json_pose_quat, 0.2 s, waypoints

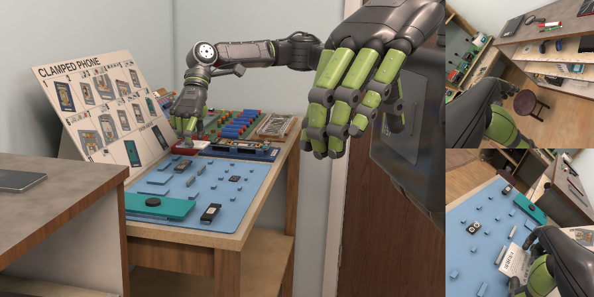R 460 -301 66, 0 1 -100, 29 96 0, 33, tips 16 14 110, 15 79 110, 6 44 65, -10 41 58, -21 41 53. L 296 369 277, 0 0 -100, -83 -55 0, 96, tips 15 12 123, 21 -106 124, 4 -106 125, -13 -107 122, -28 -104 102. Base. Camera 439 792 388, -4 -96 -29, -100 4 1
{"right": {"position": [0.460, -0.301, 0.066], "rotation": [0.002, -0.149, -0.989, -0.002], "gripper": 0.033, "thumb": [0.016, 0.014, 0.110], "index": [0.015, 0.079, 0.110], "middle": [0.006, 0.044, 0.065], "ring": [-0.010, 0.041, 0.058], "little": [-0.021, 0.041, 0.053]}, "left": {"position": [0.296, 0.369, 0.277], "rotation": [0.002, -0.882, 0.472, 0.000], "gripper": 0.096, "thumb": [0.015, 0.012, 0.123], "index": [0.021, -0.106, 0.124], "middle": [0.004, -0.106, 0.125], "ring": [-0.013, -0.107, 0.122], "little": [-0.028, -0.104, 0.102]}, "base": [0.000, 0.000, 0.000]}

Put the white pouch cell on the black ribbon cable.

{"right": {"position": [0.416, -0.345, 0.065], "rotation": [0.005, -0.147, -0.989, -0.001], "gripper": 0.017, "thumb": [0.015, 0.018, 0.109], "index": [0.016, 0.075, 0.110], "ring": [-0.010, 0.041, 0.059]}, "left": {"rotation": [0.003, -0.882, 0.472, 0.000]}}
